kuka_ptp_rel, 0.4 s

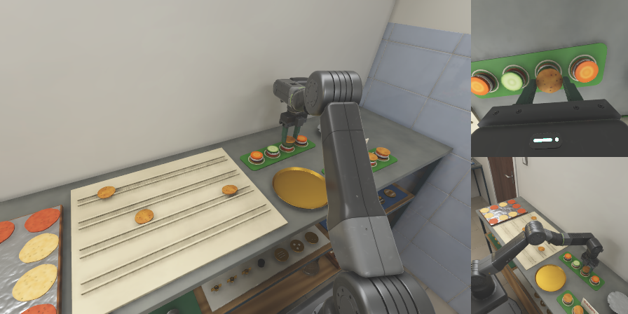R joints 23 61 39 0 79 -23, 678 -336 62, 0 0 -100, 0 -100 0, 54. Torso joints 411. Base. Camera 44 319 601, 69 -41 -60, -49 -87 3

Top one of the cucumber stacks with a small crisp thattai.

PTP_REL {A1 -0.17, A2 -0.16, A3 0.39, A4 0.00, A5 -0.22, A6 0.17}
GRIP(53.0)
